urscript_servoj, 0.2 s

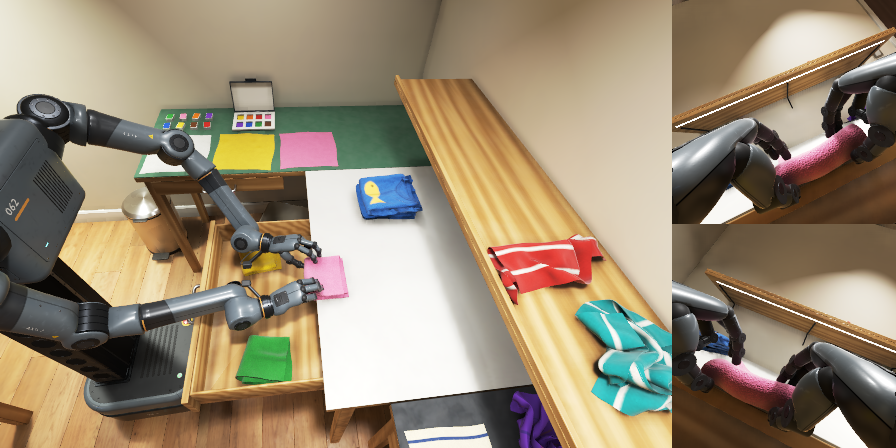R joints 12 -4 -8 70 -4 5 15, 702 -103 831, 71 31 -63, 67 -2 74, 31, tips 17 21 124, 25 69 125, 6 70 124, -13 40 67. L joints 59 27 -104 55 -52 -49 165, 704 -1 829, 69 -33 -64, -68 1 -73, 41, tips 17 -21 123, 26 -70 124, 6 -85 124, -13 -40 67. Torso joints 682. Base. Camera 656 -577 1721, 14 62 -77, 99 -15 5
servoj([0.2134, -0.0778, -0.1483, 1.2163, -0.0779, 0.0812, 0.2640]) # right
rq_move(172) # right
set_thumb([0.017, 0.021, 0.124]) # right
set_index([0.025, 0.069, 0.125]) # right
set_middle([0.006, 0.070, 0.124]) # right
set_ring([-0.013, 0.040, 0.067]) # right
servoj([1.0226, 0.4641, -1.8167, 0.9675, -0.9064, -0.8556, 2.8735]) # left
rq_move(147) # left
set_thumb([0.017, -0.021, 0.123]) # left
set_index([0.026, -0.070, 0.124]) # left
set_middle([0.006, -0.085, 0.124]) # left
set_ring([-0.013, -0.040, 0.067]) # left
set_torso([0.682])
set_base([0.000, 0.000, 0.0000])

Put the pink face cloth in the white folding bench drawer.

servoj([0.2080, -0.0800, -0.1475, 1.2216, -0.0858, 0.0956, 0.2562]) # right
rq_move(193) # right
set_thumb([0.017, 0.026, 0.124]) # right
set_index([0.025, 0.064, 0.125]) # right
set_middle([0.006, 0.066, 0.124]) # right
servoj([1.0212, 0.4656, -1.8154, 0.9720, -0.9159, -0.8726, 2.8711]) # left
rq_move(159) # left
set_thumb([0.017, -0.023, 0.123]) # left
set_index([0.026, -0.066, 0.124]) # left
set_middle([0.006, -0.085, 0.125]) # left
set_ring([-0.013, -0.041, 0.067]) # left
set_base([0.000, 0.000, -0.0003])
